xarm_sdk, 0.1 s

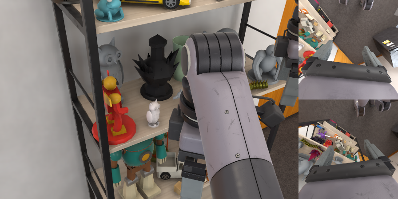R 243 -354 588, 0 0 -100, 0 100 0, 94. L 401 -52 586, 0 0 -100, 0 100 0, 94. Camera 385 272 968, 22 -77 -60, -96 -28 0
right.set_servo_cartesian([242.7, -353.7, 587.7, 180.0, 0.0, 180.0])
right.set_gripper_position(850)
left.set_servo_cartesian([400.6, -51.6, 586.1, -179.9, 0.0, -179.9])
left.set_gripper_position(850)

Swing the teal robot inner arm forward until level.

right.set_servo_cartesian([248.4, -361.4, 565.7, 179.6, 3.0, 180.0])
right.set_gripper_position(543)
left.set_servo_cartesian([400.5, -51.5, 586.1, -180.0, 0.0, -179.9])
